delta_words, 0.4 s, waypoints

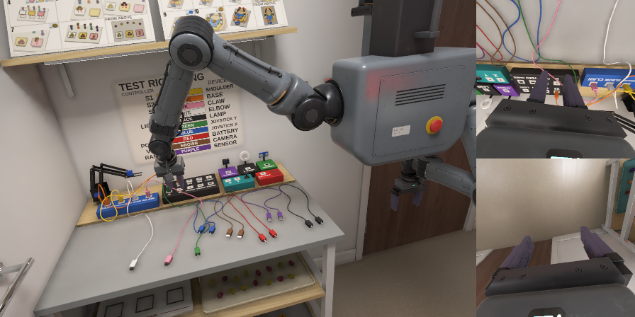R 633 740 1002, 0 100 0, -98 0 -19, 94. L -282 499 914, -2 94 34, -100 0 -4, 32. Base. Camera 1431, -4 41 91, 99 10 0

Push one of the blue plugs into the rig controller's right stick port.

R right 0 L right 33 down 13 near 35 tipnear 17 cw 6 open 4 B500500500
